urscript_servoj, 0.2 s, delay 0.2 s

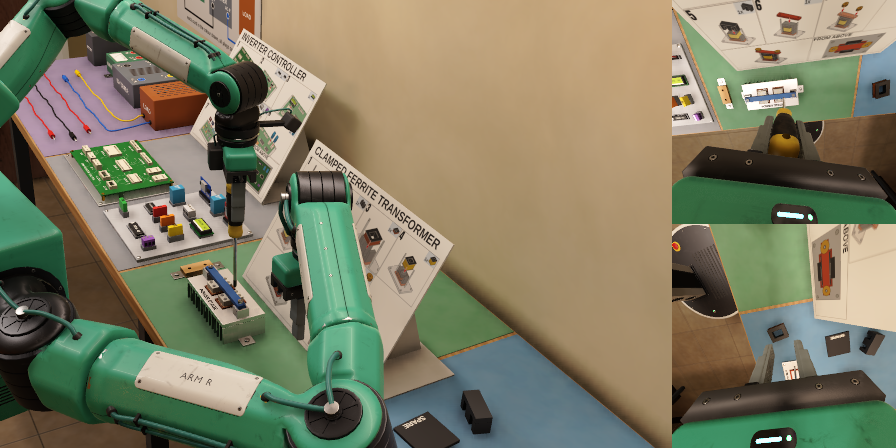R joints 106 68 -85 125 -73 102 -21, 435 -312 182, 0 1 -100, 99 -16 0, 30. L joints 130 11 -109 97 129 -78 49, 486 -42 235, -1 0 -100, -44 -90 1, 31. Torso joints 498. Camera -213 -1099 922, 57 66 -49, 77 -63 6
servoj([1.8440, 1.1854, -1.4775, 2.1863, -1.2779, 1.7828, -0.3729]) # right
rq_move(186) # right
servoj([2.2722, 0.1940, -1.8975, 1.6966, 2.2568, -1.3651, 0.8598]) # left
rq_move(182) # left
set_torso([0.498])

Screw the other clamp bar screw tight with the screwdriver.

servoj([1.8450, 1.1842, -1.4770, 2.1850, -1.2768, 1.7837, -0.3726]) # right
servoj([2.3800, 0.1054, -2.0197, 1.6662, 2.3939, -1.2679, 1.5164]) # left
rq_move(255) # left
